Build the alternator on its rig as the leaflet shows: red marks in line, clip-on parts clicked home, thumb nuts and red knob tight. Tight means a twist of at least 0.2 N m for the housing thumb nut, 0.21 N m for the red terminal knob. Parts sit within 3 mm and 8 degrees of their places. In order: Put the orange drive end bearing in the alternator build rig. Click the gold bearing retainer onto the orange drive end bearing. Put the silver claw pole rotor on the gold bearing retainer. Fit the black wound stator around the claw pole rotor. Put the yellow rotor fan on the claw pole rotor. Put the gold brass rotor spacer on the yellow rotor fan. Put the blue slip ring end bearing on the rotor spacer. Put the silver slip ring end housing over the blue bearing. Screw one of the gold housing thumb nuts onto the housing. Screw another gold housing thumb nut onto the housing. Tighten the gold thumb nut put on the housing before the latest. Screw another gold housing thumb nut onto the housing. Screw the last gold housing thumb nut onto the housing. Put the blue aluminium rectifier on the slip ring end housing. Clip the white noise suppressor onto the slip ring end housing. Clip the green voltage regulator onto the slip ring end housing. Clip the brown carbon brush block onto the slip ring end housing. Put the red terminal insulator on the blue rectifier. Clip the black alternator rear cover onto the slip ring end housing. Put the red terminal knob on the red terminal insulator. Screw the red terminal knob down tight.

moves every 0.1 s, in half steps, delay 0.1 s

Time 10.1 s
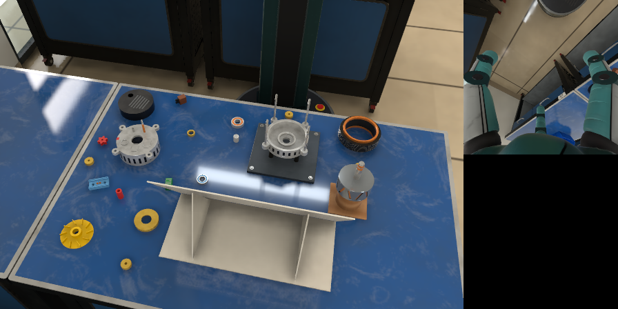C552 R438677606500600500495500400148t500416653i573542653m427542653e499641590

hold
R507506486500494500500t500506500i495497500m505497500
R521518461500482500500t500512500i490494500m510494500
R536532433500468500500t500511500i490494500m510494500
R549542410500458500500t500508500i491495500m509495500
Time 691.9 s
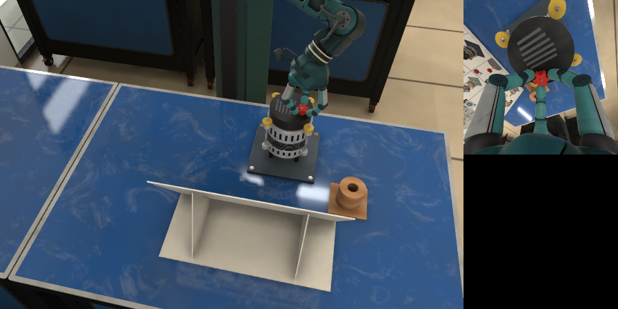C552 R543696439500600500596500530025t500479652i520511652m483510651e518625493

R499500502501454498500
R499500502500454500500
R499500502500446500500
R499502502500422500500
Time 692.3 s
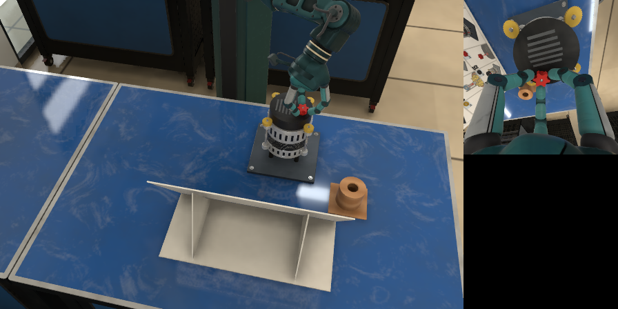C552 R543696439500600500582500557028t500478651i521512652m482510651e514639498

R499502502500398500500
R499500502500388500500
R497500501500386500500t500499500i498499499
R498500499500386500500t500503499i494497497m504498498
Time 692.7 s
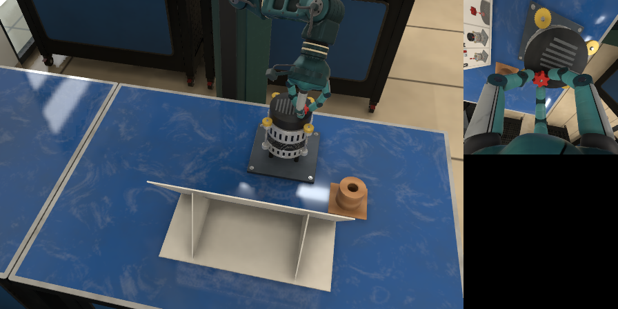C552 R543696439500600501528500596027t500478652i520512652m482510651e507653505

R498500499499400497500t500506498i490494496m509495497
R499500497499442497500t500507498i490494496m510494496
R499500497499494497500
R500500500500552500500
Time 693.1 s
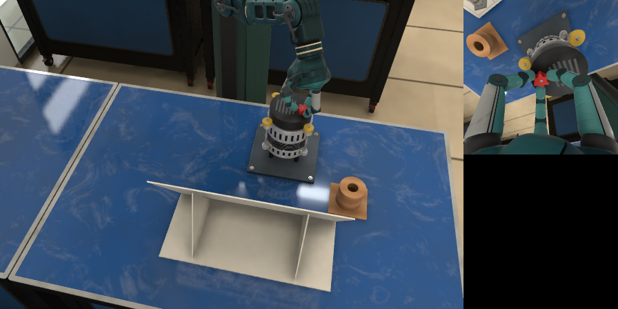C552 R543696439500600500463500593024t500480651i518510651m482510652e500658506

R500500500502594501500
R501500498502614501500t500505498i493496497m509495496
R501500498500616500500
R501500498500616500500i491495496
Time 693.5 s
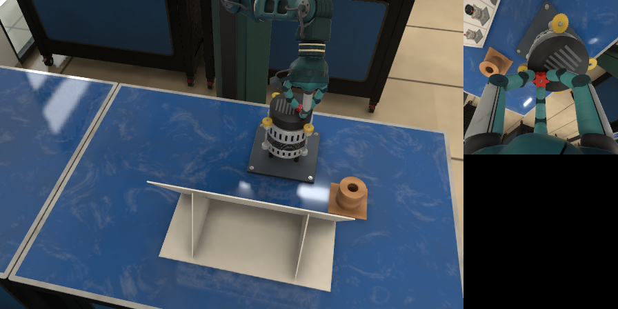C552 R543696439500600501507499600024t500480652i518510651m482510652e505654505

R501500498499606502500
R500498500499580502500
R500498500499556502500
R500498500502544501500
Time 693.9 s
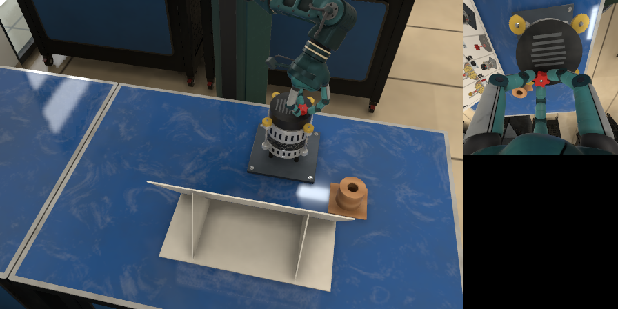C552 R543696439500600500579500562024t500480651i518511652m483510651e513641500

R500498500502542501500
R499500497500542500500
R500500500500532500500
R499498502
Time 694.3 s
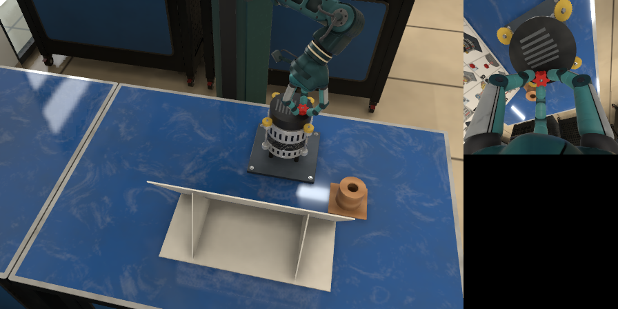C552 R543696439500600500594500535024t500480652i519511652m484509651e517628494

hold
hold
Rt500504498i492495497m505498498
R499500502500496500500t500501499i498499499m501499499
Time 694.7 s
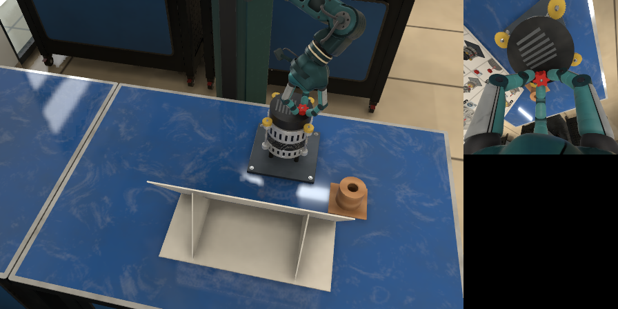C552 R543696439500600500596500529024t500480652i519511652m484509651e518623493

R500500500500482500500t500499500i501500500m499500500
R500500500500466500500t500499500i501501500
R499500502501456498500
R499500502500454500500
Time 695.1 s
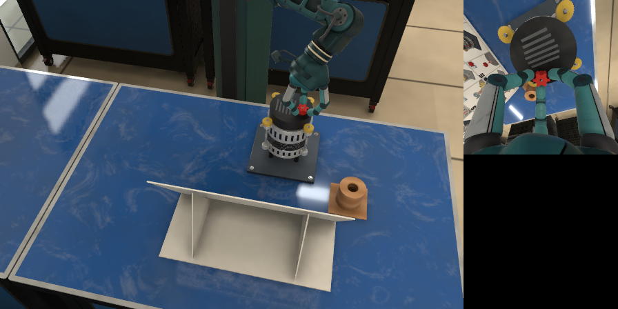C552 R543696439500600500591500541027t500478652i520512652m483510651e516632495

R499500502500450500500
R499500502500426500500
R499500502500402500500
R497500501500388500500
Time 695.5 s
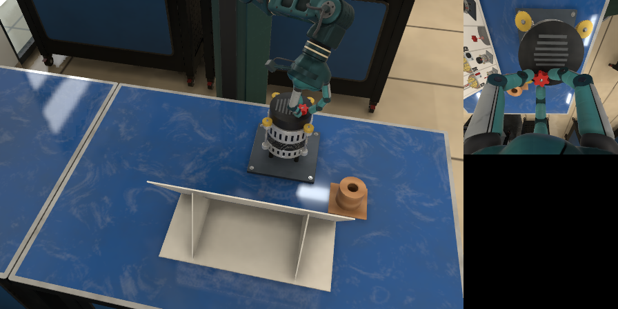C552 R544696439500600500559500581028t500478652i521512652m482510652e511645501

R497500501500386500500t500501501i498499500m498501501
R498500499498386499500t500503501i496498500
R498500499499394497500t500504500
R501500498499432497500t500501499i499499499m502499499
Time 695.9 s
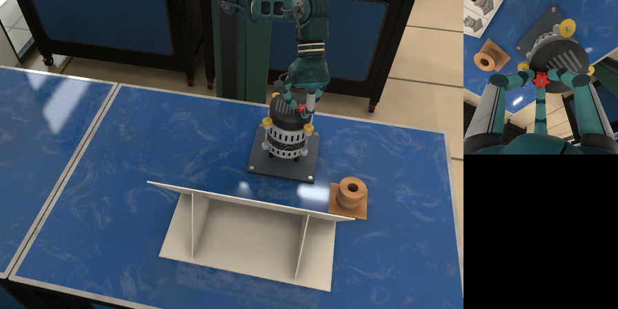C552 R543696439499600500481500598027t500479653i519511653m480511652e503657506

R501500498500482500500t500503498i495497497m506496497
R500500500500542500500t500506497i491495495m511494495
R502500501500590500500t500504498i493496497m508495497
R502500501500610500500t500504499m508495497
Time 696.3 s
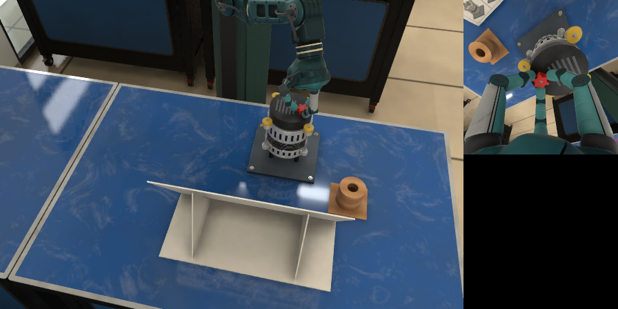C552 R543696439500600500483500599024t500481652i517510651m482511652e501658506

R500500500500614500500t500506498i492496497m508495497
R500500500500616500500t500507497i490494496m509495496
R501498498499612502500t500507497m509495496
R500498500499586502500i490494495
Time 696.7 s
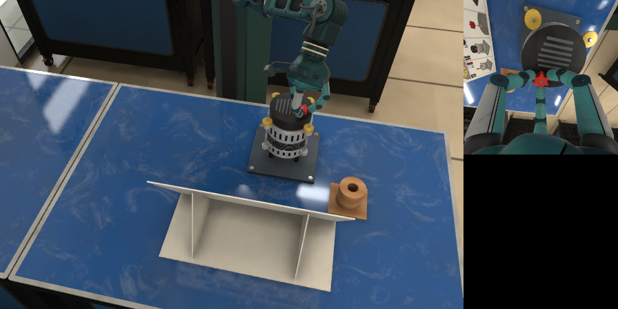C552 R543696439501600500561499579024t500481652i518511652m482510652e509649503

R500498500499558502500
R500498500502544501500
R501498498502542501500
R501500498500542500500
